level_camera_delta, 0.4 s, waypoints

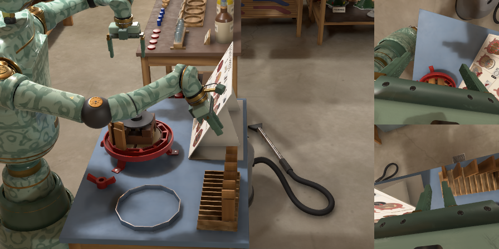R 60 930 1443, 48 87 -4, -9 0 -100, 24. L -265 859 1882, 0 100 0, 100 0 -7, 110. Base. Camera 1915, -2 53 85, 100 4 0

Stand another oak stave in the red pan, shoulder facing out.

R535521475500503494500 L500500500500500500500 B500500500
